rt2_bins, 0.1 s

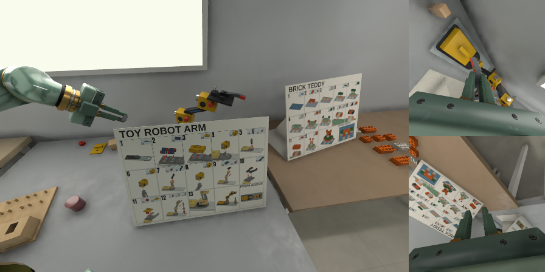R 513 -424 213, 57 40 -72, -82 18 -54, 22. L 513 424 216, 58 -41 -70, 65 -29 70, 10. Base. Head 18 42. Camera 228 24 486, 70 23 -67, 31 -95 0

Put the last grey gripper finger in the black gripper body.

0 128 128 128 128 128 128 204 128 128 128 128 128 128 255 130 124 128 128 128
